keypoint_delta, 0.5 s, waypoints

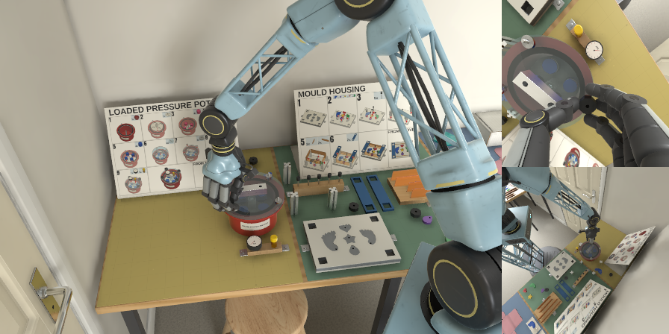R -96 833 871, 0 100 0, -62 0 -78, 23, tips 0 -21 175, 30 8 174, 0 26 178, -30 8 174. Camera 974, -3 64 77, 100 4 0

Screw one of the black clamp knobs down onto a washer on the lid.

R501499495501500461498500537t500521491i500500500m500481495r500500500
